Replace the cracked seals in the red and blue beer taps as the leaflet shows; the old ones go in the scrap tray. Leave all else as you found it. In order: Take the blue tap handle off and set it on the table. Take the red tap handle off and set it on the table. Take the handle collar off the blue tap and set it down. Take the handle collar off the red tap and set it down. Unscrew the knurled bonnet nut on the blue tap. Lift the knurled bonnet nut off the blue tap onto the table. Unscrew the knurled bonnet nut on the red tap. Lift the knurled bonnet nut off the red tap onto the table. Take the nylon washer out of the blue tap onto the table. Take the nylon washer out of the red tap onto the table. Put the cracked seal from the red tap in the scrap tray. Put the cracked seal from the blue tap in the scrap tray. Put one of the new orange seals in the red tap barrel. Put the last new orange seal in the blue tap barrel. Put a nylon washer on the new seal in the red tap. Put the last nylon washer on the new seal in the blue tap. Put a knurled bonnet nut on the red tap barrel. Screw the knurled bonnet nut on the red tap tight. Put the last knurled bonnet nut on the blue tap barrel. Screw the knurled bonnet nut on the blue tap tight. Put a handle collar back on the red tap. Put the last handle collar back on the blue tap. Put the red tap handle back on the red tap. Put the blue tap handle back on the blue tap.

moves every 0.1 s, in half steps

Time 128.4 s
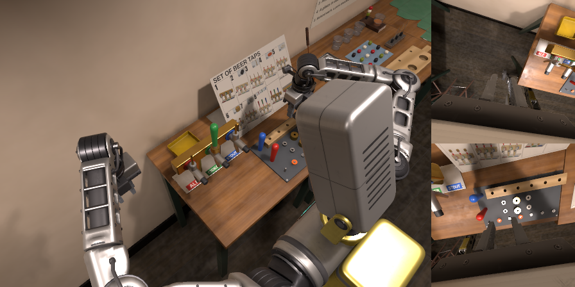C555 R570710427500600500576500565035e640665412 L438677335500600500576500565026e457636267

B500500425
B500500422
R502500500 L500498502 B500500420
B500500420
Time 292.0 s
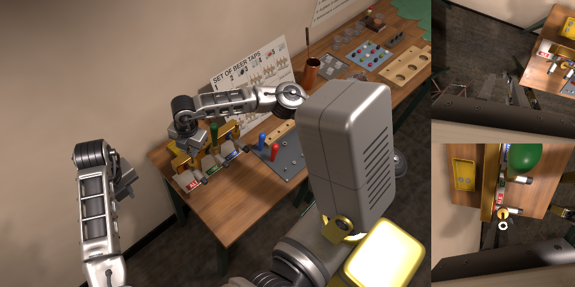C555 R475703380500600500590500455017e546653391 L437677328500600500572500570034e457640261

hold
hold
R500502502
R500504502
R500508500
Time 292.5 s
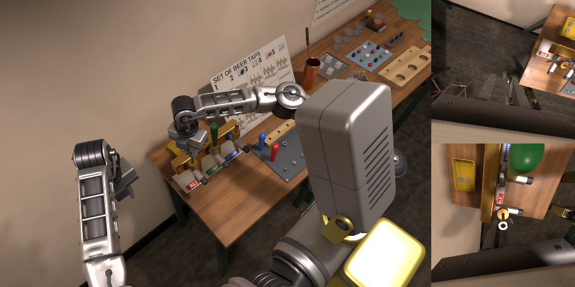C555 R476704380500600500589500455017e547654391 L437677328500600500572500570034e457640261

R500514500
R500520500
R500528500
R500538500
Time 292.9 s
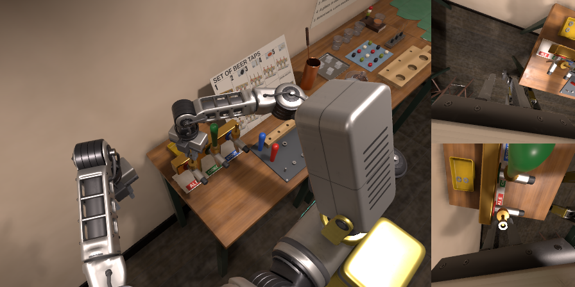C555 R475708380500600500589500455017e547656392 L437677328500600500572500570034e457640261

R500544502
R500538500
R500524500
R500512500
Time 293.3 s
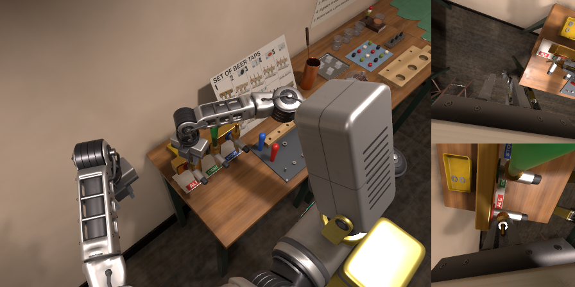C555 R476716380500600500589500455017e546660393 L437677328500600500572500570034e457640261

hold
hold
R500502500500500500519
hold
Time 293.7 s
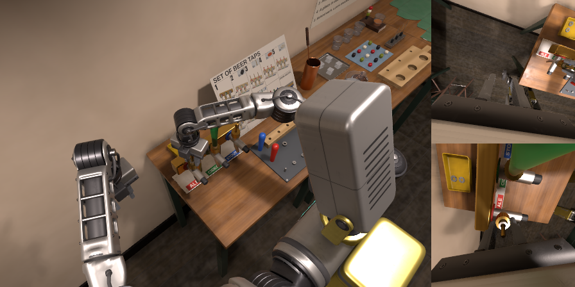C555 R476716380500600500589500455036e547660393 L437677328500600500572500570034e457640261

hold
R500498500
R500496500
R500482500
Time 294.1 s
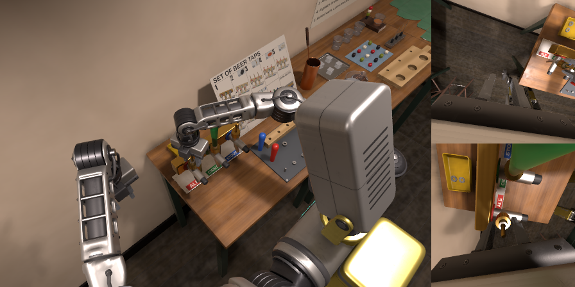C555 R476716380500600500589500455036e547660393 L437677328500600500572500570034e457640261

R500466500
R500448500500498500500
R506438499500494500500e503460494
R528442501500488500500e526458517
